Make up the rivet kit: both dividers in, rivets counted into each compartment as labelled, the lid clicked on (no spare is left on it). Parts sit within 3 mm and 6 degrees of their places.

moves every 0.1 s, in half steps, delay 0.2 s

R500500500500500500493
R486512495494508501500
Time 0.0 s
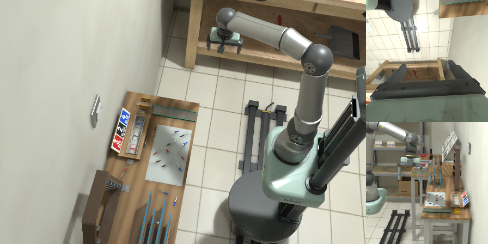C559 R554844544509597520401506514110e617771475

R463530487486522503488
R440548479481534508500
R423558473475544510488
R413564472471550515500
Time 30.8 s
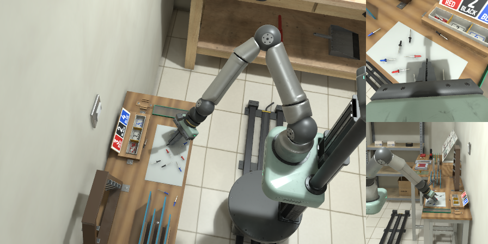C559 R504913470444575466448500586001e591809531

hold
hold
R488476501500492500500
R472452503498482500500
R446450505498466502500e463424383
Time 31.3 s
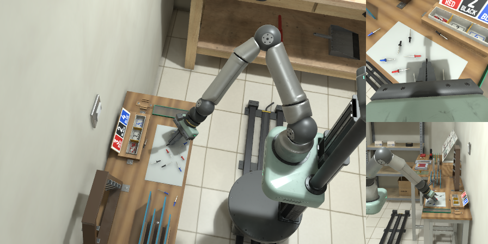C559 R504913470444575465448500585001e591809531

R425462511498452504500e442472411
R417478514498444502500e427520452
R417490514496442502500e418558485
R417502516496442502500
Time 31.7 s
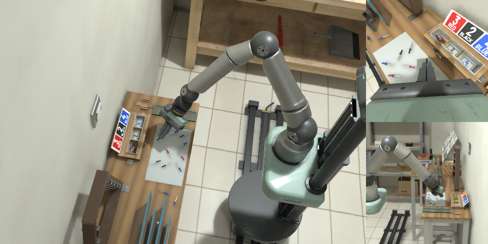C559 R490903472455574450425500566001e583796510

R419506515496444502500
R431510514498452500500
R449516513498464500500
R470510507498480502500
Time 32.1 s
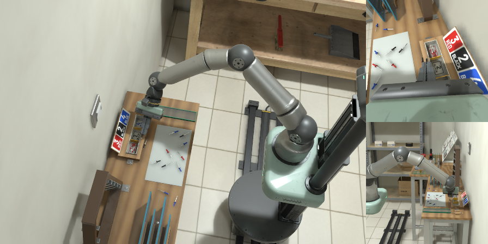C559 R473904475481572434404500528001e564813508

R488504503
hold
hold
R500516500
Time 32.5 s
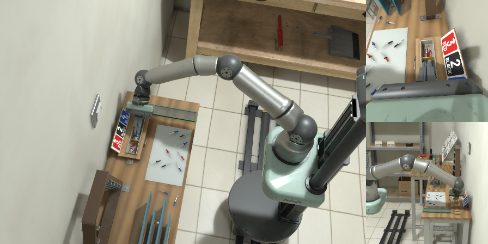C559 R467906476489572431401500515001e555826507

R500530500
R500530500
R500520500500500500510
R500510500500500500507
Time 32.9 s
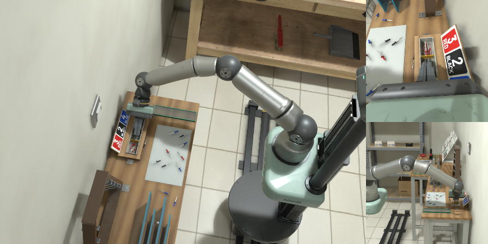C559 R467910476489571431401500516001e555828508

hold
hold
hold
hold
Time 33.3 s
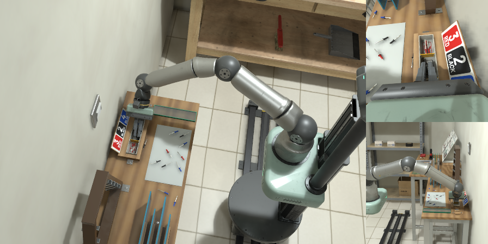C559 R467912476489571431401500516006e554829508

hold
hold
hold
hold
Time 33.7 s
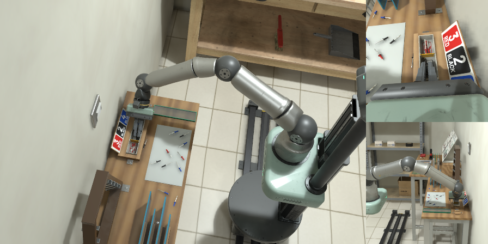C559 R467912476489571431401500516006e554829508

R500476500
R502454496500502500503
R512456477500518500500
R522474456500536500500
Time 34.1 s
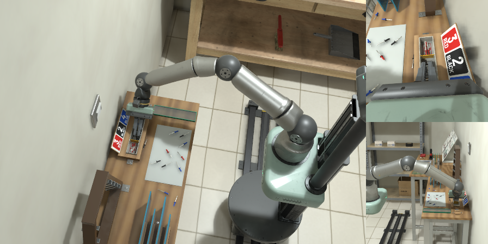C559 R467908476489571431401500516006e555828508

R533484441502550500500
R538492434502558498504
R540498434502562498500
R540502436502562498503
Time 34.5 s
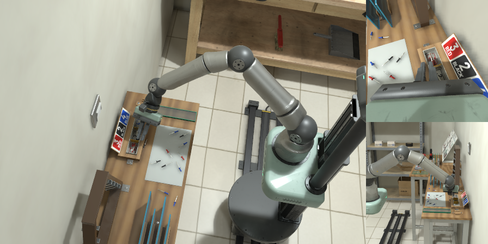C559 R472903466469572438411500545012e564812506

R543510438502560498500
R543518440502556498500
R534528455502544498500
R522530472502530500500
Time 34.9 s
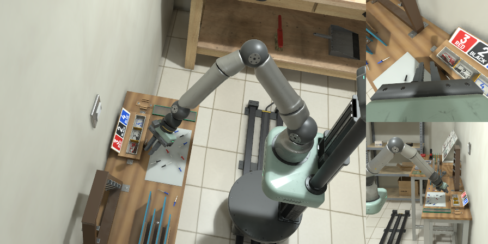C559 R482904451445573459440500580015e573799503

R509518487502516500500
Re495512509
hold
hold
